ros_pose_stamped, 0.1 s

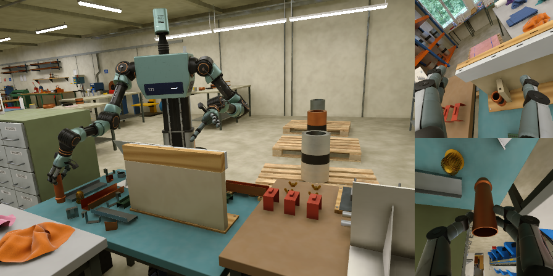R 550 -443 154, -5 -46 -88, 99 -10 0, 31, tips 0 -25 145, 12 23 147, -12 24 147. L 536 287 365, 91 -14 -39, -34 -79 -52, 126, tips 0 75 145, 12 -74 147, -12 -74 147. Base. Camera 1694 485 614, -96 -15 -23, -14 99 -6
right_pose: {position: {x: 0.5497, y: -0.4428, z: 0.1537}, orientation: {x: 0.721, y: 0.650, z: -0.179, w: 0.160}}
right_gripper: {position: 0.0315}
right_thumb: {thumb_x: 0.0000, thumb_y: -0.0247, thumb_z: 0.1449}
right_index: {index_x: 0.0115, index_y: 0.0235, index_z: 0.1466}
right_middle: {middle_x: -0.0115, middle_y: 0.0242, middle_z: 0.1466}
left_pose: {position: {x: 0.5355, y: 0.2872, z: 0.3654}, orientation: {x: -0.776, y: 0.305, z: -0.539, w: 0.121}}
left_gripper: {position: 0.1261}
left_thumb: {thumb_x: 0.0000, thumb_y: 0.0751, thumb_z: 0.1455}
left_index: {index_x: 0.0115, index_y: -0.0741, index_z: 0.1465}
left_middle: {middle_x: -0.0115, middle_y: -0.0741, middle_z: 0.1465}
base: {forward: 0.0000, left: 0.0000, turn_left: 0.000}

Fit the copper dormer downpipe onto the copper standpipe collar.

right_pose: {position: {x: 0.5541, y: -0.4427, z: 0.1590}, orientation: {x: 0.719, y: 0.651, z: -0.175, w: 0.167}}
right_gripper: {position: 0.0170}
right_thumb: {thumb_x: 0.0000, thumb_y: -0.0001, thumb_z: 0.1348}
right_index: {index_x: 0.0115, index_y: 0.0027, index_z: 0.1396}
right_middle: {middle_x: -0.0115, middle_y: 0.0033, middle_z: 0.1396}
left_pose: {position: {x: 0.5352, y: 0.2872, z: 0.3656}, orientation: {x: -0.776, y: 0.305, z: -0.539, w: 0.121}}
base: {forward: 0.0000, left: 0.0002, turn_left: 0.000}
